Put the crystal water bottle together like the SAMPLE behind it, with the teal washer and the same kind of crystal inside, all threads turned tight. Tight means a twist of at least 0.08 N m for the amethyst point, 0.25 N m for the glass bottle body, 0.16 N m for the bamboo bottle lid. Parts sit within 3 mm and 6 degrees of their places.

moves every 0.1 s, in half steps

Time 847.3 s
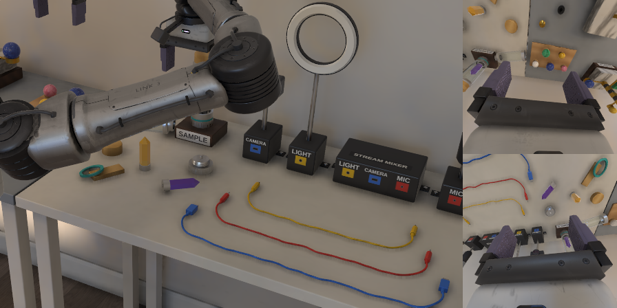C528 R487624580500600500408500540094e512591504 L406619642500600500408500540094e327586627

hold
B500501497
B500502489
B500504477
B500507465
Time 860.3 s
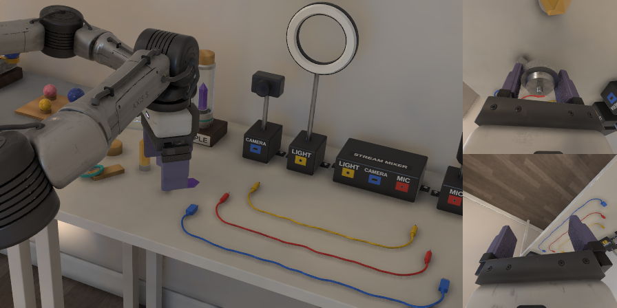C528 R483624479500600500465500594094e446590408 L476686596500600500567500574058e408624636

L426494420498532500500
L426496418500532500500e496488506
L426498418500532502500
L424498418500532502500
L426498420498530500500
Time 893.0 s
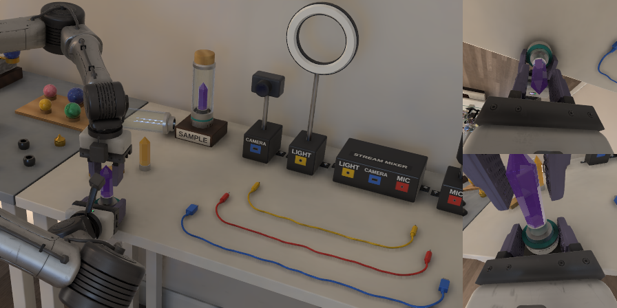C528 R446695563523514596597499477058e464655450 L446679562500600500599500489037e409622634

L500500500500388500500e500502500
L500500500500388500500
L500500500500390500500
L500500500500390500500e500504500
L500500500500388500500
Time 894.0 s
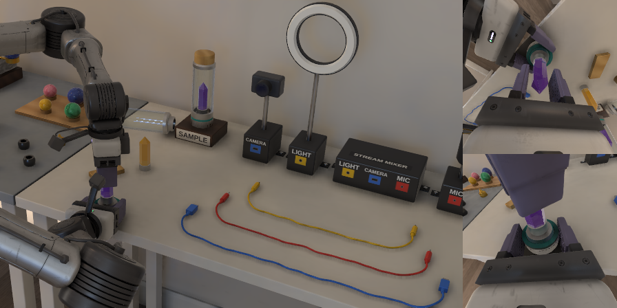C528 R446695563523514596597499477058e464655450 L446679562500600500467500594037e409624634

L500498500500388500500
L500500500500388500500e500502500
L500500500500396498500
L500500500500434498500
hold
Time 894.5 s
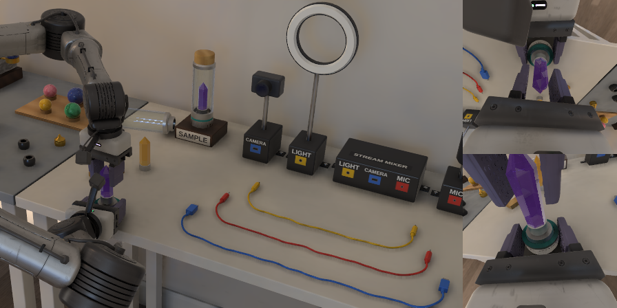C528 R446695563523514596597499477058e464655450 L446679562500600500409500542037e409625634

L500500500500496500500
L500500500500500500463
hold
hold
hold
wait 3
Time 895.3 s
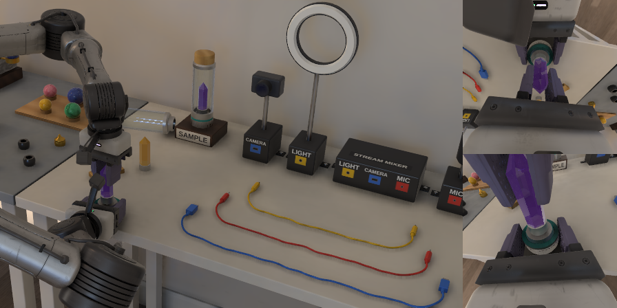C528 R446695563523514596597499477058e464655450 L446679562500600500409500542023e409626634

hold
L500500500500508500500
L500500500500544500500
L500500500500584500500
L500500500500606502500e502490498
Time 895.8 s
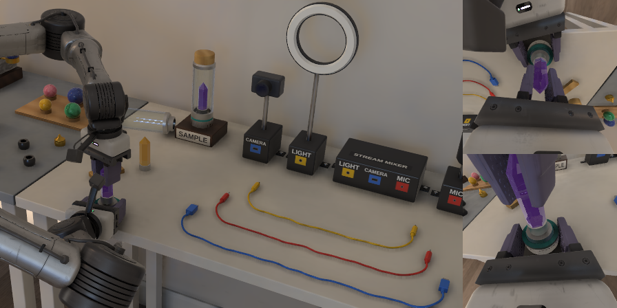C528 R446695563523514596597499477058e464655450 L446679562501600500426500567022e409626634

L500500500500610502500
L500500500500612500500
L500500500500612500500
L500500500502612500500e502492498
L500500502502612500500
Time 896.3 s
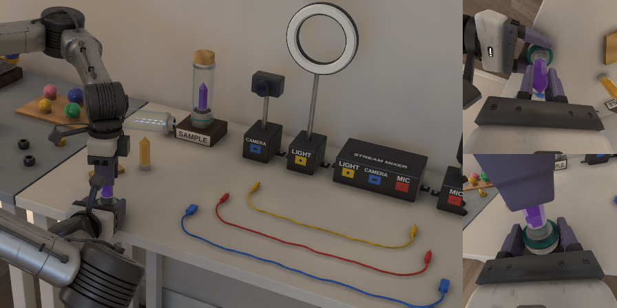C528 R446695563523514596597499477058e464655450 L446679561500600500517500599022e409624634

L500500502502612500500
L500500502502610500500
L500502502502612500500e502492498
L500502502502612500500
L500502502502612500500
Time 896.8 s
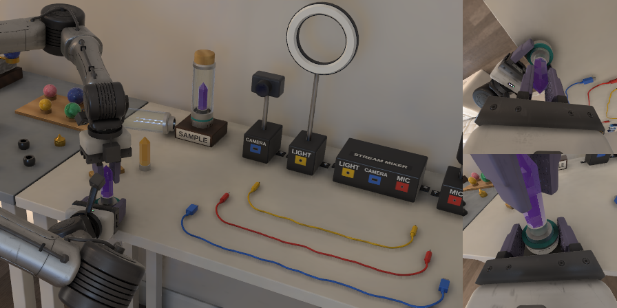C528 R446695563523514596597499477058e464655450 L446679561500600499588500547022e409622634

L500502502502610500500e502488500
L500502502502610500500
L502502502502612500500
L502502502502612500500
L502502502500610498500
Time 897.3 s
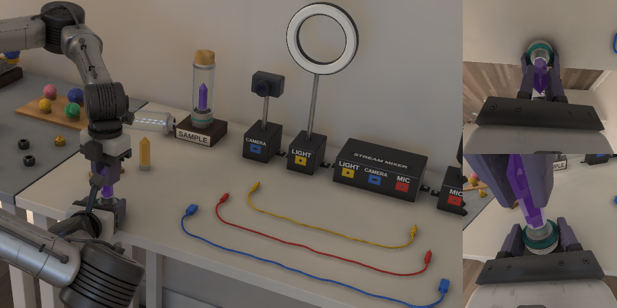C528 R446695563523514596597500477058e464655450 L446679561499600500587500450022e410621634

L502502502500610498500e498492502
L502502502502610498500
L502502500502612498500
L502502500500612498500
L502502500500612500500e500496500
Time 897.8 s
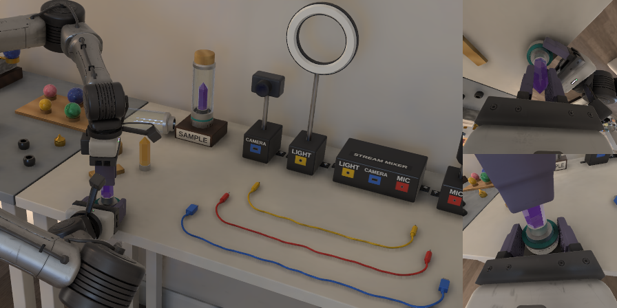C528 R446695563523514596597499477058e464655450 L445679562500600500495500400022e410620634

L502502500500612500500
L502502500500612500500
L502502500500604498515e500496500
L502502500500566498500
L502502500500526500500
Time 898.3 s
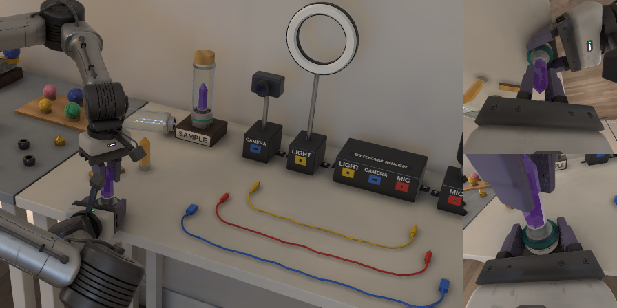C528 R446695563523514596597499477058e464655450 L446680562500600500419500441025e410619634

hold
hold
hold
hold
hold
L500500500500456500500
